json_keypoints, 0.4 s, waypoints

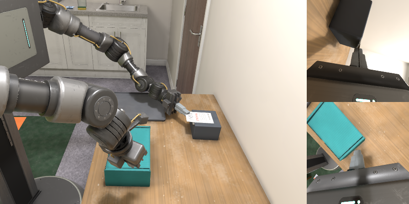R 598 -161 145, 12 40 -91, 96 -28 0, 0. L 724 237 79, 77 -64 -6, 9 3 100, 0. Base. Camera 738 -607 644, -16 83 -53, 97 22 5
{"right": {"points": [584.6, -209.7, 254.2, 588.9, -158.6, 145.3, 608.1, -164.2, 145.2]}, "left": {"points": [632.0, 314.0, 85.3, 725.0, 237.6, 88.7, 723.1, 237.0, 68.6]}, "base": [0.0, 0.0, 0.000]}

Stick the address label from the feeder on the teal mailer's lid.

{"right": {"points": [584.9, -209.7, 254.1, 589.2, -158.6, 145.1, 608.4, -164.2, 145.1]}, "left": {"points": [620.8, 307.5, 112.6, 713.8, 231.1, 115.3, 711.8, 230.6, 95.1]}}
